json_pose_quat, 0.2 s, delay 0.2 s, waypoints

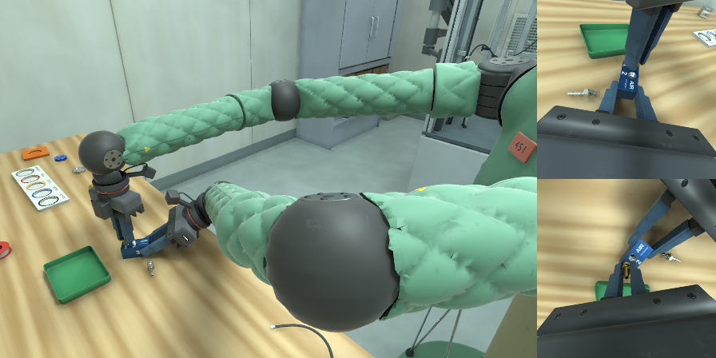R 978 -97 871, 0 0 -100, -84 55 0, 13. L 933 -99 839, 86 12 -50, 14 -99 0, 30. Camera 693 525 1368, -6 -87 -50, -100 6 1
{"right": {"position": [0.978, -0.097, 0.871], "rotation": [0.001, 0.476, -0.879, 0.001], "gripper": 0.013}, "left": {"position": [0.933, -0.099, 0.839], "rotation": [0.037, -0.864, -0.059, -0.499], "gripper": 0.030}}

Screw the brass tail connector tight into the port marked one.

{"right": {"position": [0.977, -0.097, 0.871], "rotation": [0.001, 0.478, -0.878, 0.001], "gripper": 0.023}, "left": {"position": [0.933, -0.099, 0.840], "rotation": [0.036, -0.864, -0.059, -0.499], "gripper": 0.020}}
